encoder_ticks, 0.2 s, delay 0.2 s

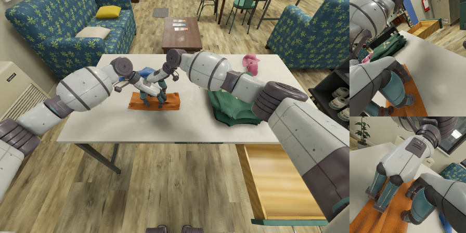R joints 88 18 -75 71 91 -58 -45, 777 107 824, 0 2 -100, 6 100 2, 46, tips 21 25 153, 30 91 155, 6 91 154. L joints 73 41 -58 91 92 -71 -57, 690 116 828, 0 -2 -100, 6 100 -2, 46, tips 21 -25 153, 30 -91 154, 6 -91 154. Torso joints 473. Base. Head 0 55. Camera 192 0 1423, 57 0 -82, 0 -100 0
3046,2257,1190,2856,3079,1388,1541,46,21,25,153,30,91,155,6,91,154,2877,2511,1393,3085,3093,1245,1394,46,21,-25,153,30,-91,154,6,-91,154,473,0,0,2048,2048,2674

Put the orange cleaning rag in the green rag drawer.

3041,2254,1190,2848,3078,1391,1534,46,21,25,153,30,91,155,6,92,154,2872,2508,1392,3078,3091,1248,1388,46,21,-24,153,30,-91,154,6,-91,154,473,0,0,2048,2048,2673
